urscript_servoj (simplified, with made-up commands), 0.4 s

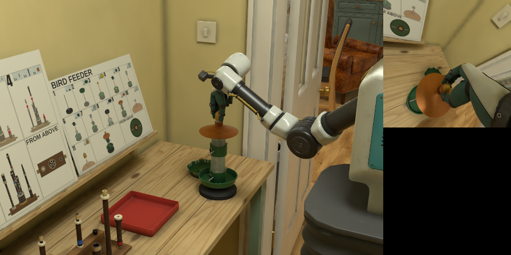R joints 40 17 82 -9 -93 37, 577 -425 1048, 1 1 -100, 68 -73 0, 18, tips 13 29 124, 25 60 125, 6 63 125, -10 40 62, -21 39 55. Torso joints 416. Base. Camera -52 1034 1623, 42 -83 -36, -89 -45 0
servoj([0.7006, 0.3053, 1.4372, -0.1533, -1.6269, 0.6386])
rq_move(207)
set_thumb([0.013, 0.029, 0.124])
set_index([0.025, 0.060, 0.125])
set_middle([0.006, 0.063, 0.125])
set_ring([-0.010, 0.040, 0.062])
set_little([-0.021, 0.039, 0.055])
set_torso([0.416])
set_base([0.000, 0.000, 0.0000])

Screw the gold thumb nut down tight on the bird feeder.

servoj([0.8710, 0.1837, 1.1028, -0.5240, -1.7897, 1.2080])
rq_move(248)
set_thumb([0.020, 0.057, 0.114])
set_index([0.022, 0.047, 0.120])
set_middle([0.005, 0.046, 0.118])
set_ring([-0.010, 0.040, 0.058])
set_little([-0.021, 0.040, 0.053])
set_base([0.000, 0.000, -0.0002])
